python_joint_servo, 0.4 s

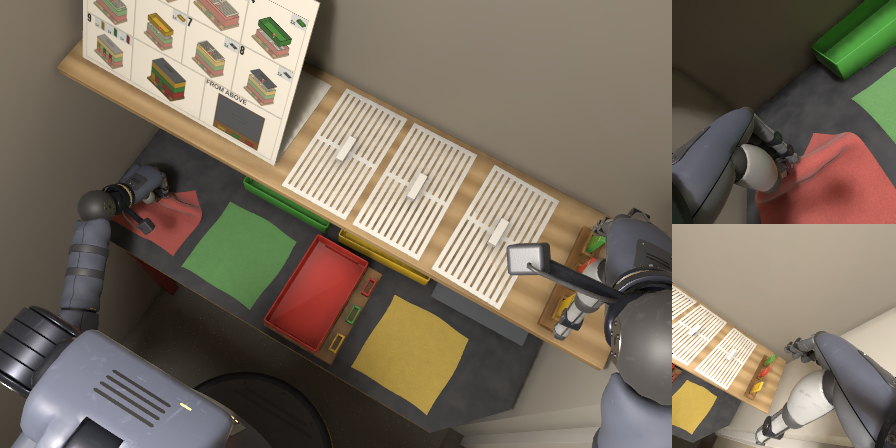R joints -12 135 61 74 117 -99 25, 427 -318 1538, 0 0 -100, 100 0 0, 96, tips 15 -12 123, 21 106 124, 4 106 125, -13 107 122, -28 104 102. L joints -7 14 29 94 39 -54 -34, 459 441 786, 16 0 -99, -99 0 -16, 0, tips 14 -41 122, 24 -45 124, 4 -43 124, -12 -47 121, -28 -49 109. Torso joints 774. Base. Camera 158 -168 2115, 31 15 -94, 50 -87 3
right.servo_j([-0.209, 2.365, 1.064, 1.299, 2.033, -1.731, 0.432])
right.gripper.move(0.096)
right.move_thumb(0.015, -0.012, 0.123)
right.move_index(0.021, 0.106, 0.124)
right.move_middle(0.004, 0.106, 0.125)
right.move_ring(-0.013, 0.107, 0.122)
right.move_little(-0.028, 0.104, 0.102)
left.servo_j([-0.118, 0.237, 0.501, 1.644, 0.679, -0.944, -0.588])
left.gripper.move(0.000)
left.move_thumb(0.014, -0.041, 0.122)
left.move_index(0.024, -0.045, 0.124)
left.move_middle(0.004, -0.043, 0.124)
left.move_ring(-0.012, -0.047, 0.121)
left.move_little(-0.028, -0.049, 0.109)
torso.move(0.774)
base.move(0.000, 0.000, 0.000)

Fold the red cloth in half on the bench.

left.servo_j([-0.001, 0.258, 0.453, 1.520, 0.594, -0.993, -0.561])
left.move_thumb(0.017, -0.053, 0.117)
left.move_index(0.020, -0.036, 0.120)
left.move_middle(0.005, -0.041, 0.122)
